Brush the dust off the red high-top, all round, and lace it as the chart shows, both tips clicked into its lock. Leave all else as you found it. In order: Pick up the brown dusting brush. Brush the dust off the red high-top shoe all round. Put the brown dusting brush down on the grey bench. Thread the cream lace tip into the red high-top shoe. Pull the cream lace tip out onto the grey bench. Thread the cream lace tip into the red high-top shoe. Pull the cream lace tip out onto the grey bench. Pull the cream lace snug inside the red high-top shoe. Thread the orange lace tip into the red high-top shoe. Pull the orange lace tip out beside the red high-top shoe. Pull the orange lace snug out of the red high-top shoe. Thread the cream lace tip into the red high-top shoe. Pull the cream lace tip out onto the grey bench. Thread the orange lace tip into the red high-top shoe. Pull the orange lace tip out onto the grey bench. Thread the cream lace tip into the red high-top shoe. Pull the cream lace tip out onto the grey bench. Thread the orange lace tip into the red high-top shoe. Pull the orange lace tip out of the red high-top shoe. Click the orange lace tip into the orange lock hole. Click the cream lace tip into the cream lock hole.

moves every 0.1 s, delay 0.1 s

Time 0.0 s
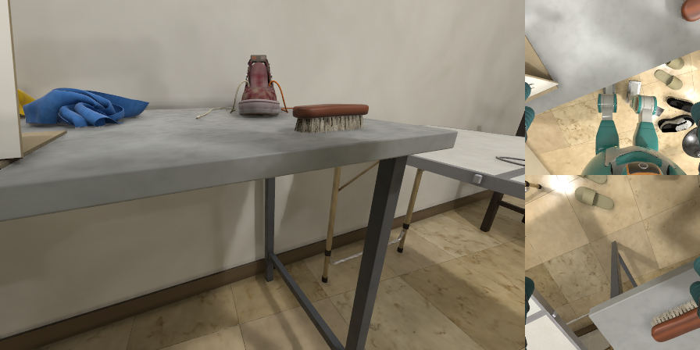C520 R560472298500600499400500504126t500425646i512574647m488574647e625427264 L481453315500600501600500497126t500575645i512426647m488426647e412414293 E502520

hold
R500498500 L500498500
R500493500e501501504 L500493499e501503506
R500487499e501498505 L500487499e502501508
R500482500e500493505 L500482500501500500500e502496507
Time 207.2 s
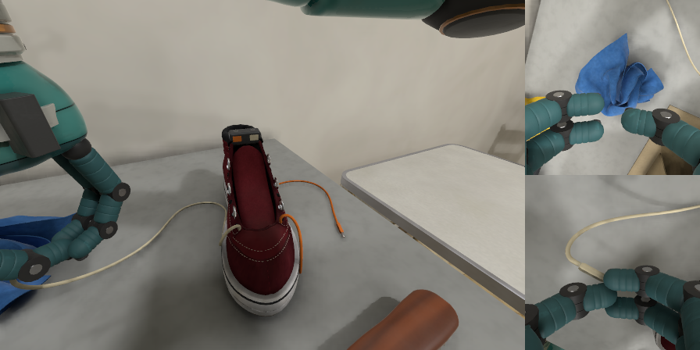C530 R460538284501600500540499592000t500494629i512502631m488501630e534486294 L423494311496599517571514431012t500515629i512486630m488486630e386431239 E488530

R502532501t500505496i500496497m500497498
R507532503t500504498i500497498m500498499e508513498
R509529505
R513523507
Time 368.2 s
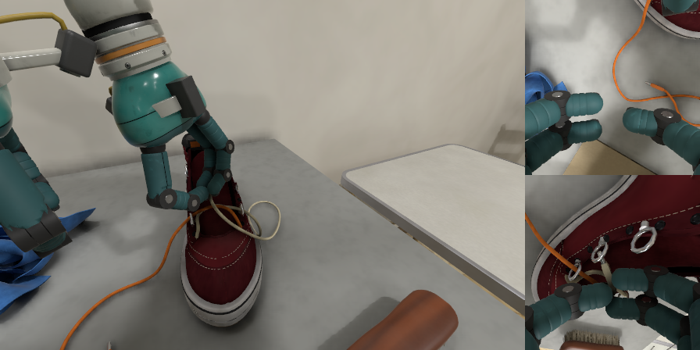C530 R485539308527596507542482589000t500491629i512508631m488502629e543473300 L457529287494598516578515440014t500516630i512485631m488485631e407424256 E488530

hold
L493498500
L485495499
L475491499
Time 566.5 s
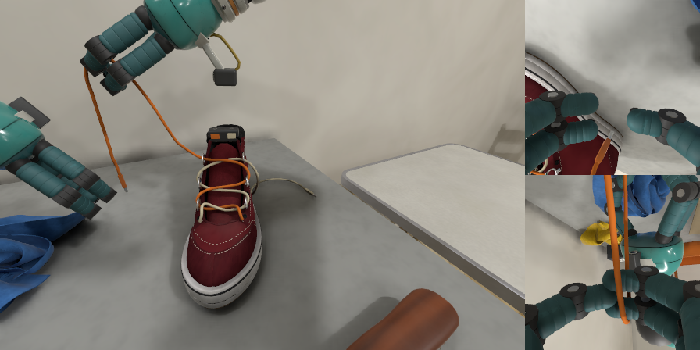C530 R457507321415552492509500400000t500495628i512501630m488501630e577470301 L448543313546587520426525563020t500519629i512482630m488482631e380469243 E488530

hold
hold
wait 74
L502497501t500499500i500501500m500501500
L505493503t500499499m500502499
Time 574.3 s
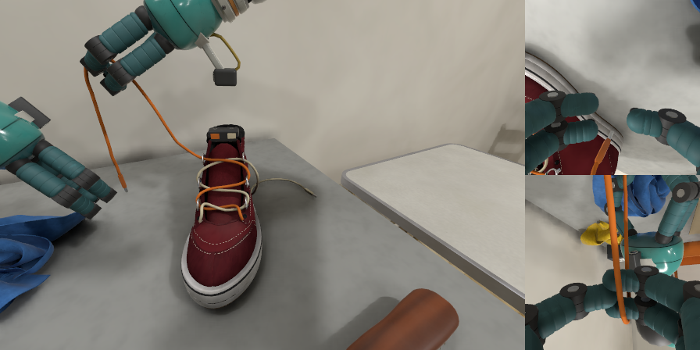C530 R457507321415552492509500400000t500495628i512501630m488501630e577470301 L448543313546587520426525563020t500519629i512482630m488482631e380469243 E488530

L508489505t500501500i500500501m500501500
L510487506499499500500t500499500i500501500
L510488508
L508491509
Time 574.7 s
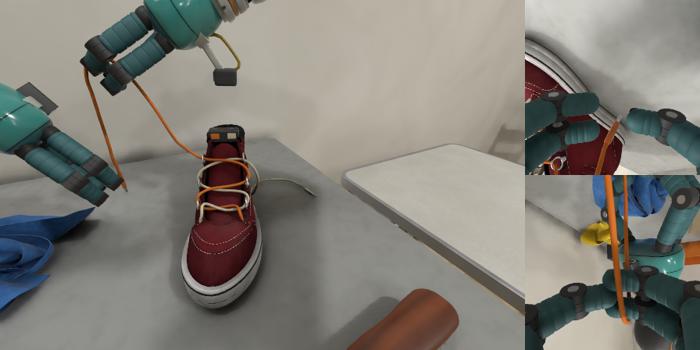C530 R457507321415552492509500400000t500495628i512501630m488501630e577470301 L451538315546587519426525562019t500519629i512483631m488483631e382468245 E488530

L508493510
L507495510
L505497508
L504497505
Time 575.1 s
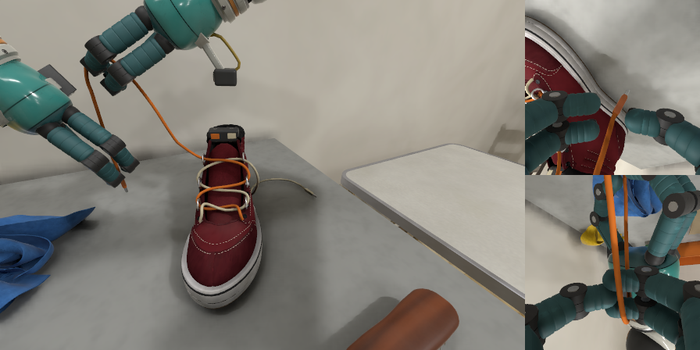C530 R457507321415552492509500400000t500495628i512501630m488501630e577470301 L455535319546587519426526562017t500518629i512483630m488483631e385467249 E488530

hold
hold
hold
hold
hold
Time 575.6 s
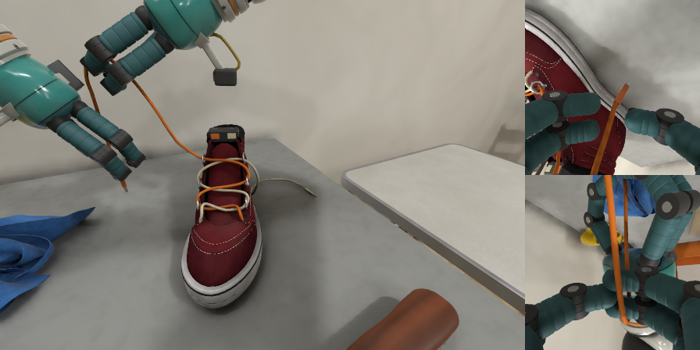C530 R457507321415552492509500400000t500495628i512501630m488501630e577470301 L456535320546587519426525562017t500518629i512483630m488483631e386467250 E488530

hold
hold
L500500501
hold
L500500500
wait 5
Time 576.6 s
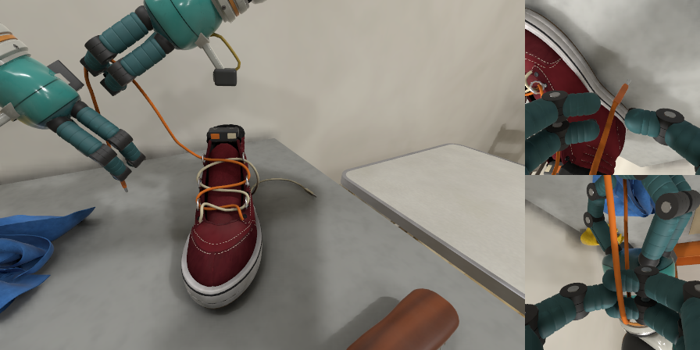C530 R457507321415552492509500400000t500495628i512501630m488501630e577470301 L456535320546587519426525562017t500518629i512483630m488483631e386467250 E488530

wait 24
L500502500
L500504500
L500506500
L499507501501501499500
L499506501
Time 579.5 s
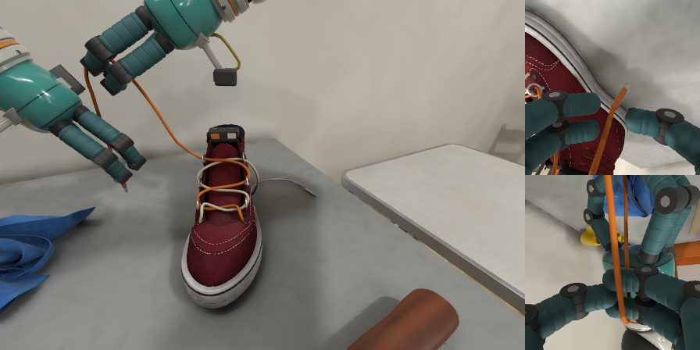C530 R457507321415552492509500400000t500495628i512501630m488501630e577470301 L456536320546587519426525562017t500518629i512483630m488483631e386468250 E488530

L500505500
hold
hold
hold
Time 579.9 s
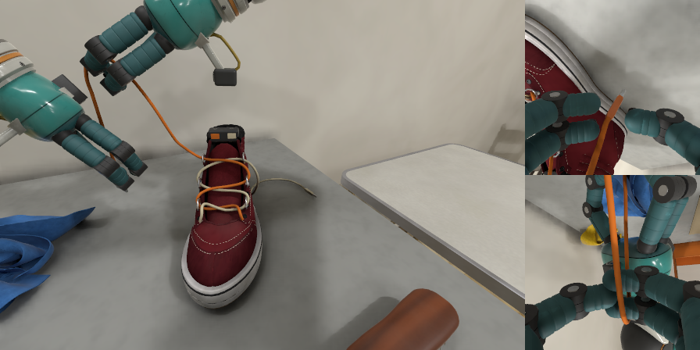C530 R457507321415552492509500400000t500495628i512501630m488501630e577470301 L456538320547586520427526563017t500518629i512483630m488483631e386470250 E488530

hold
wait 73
L500500500500499501500t500496500i500505500m500505500
L500500499
L500499499500500501500t500496500i500505500m500505500
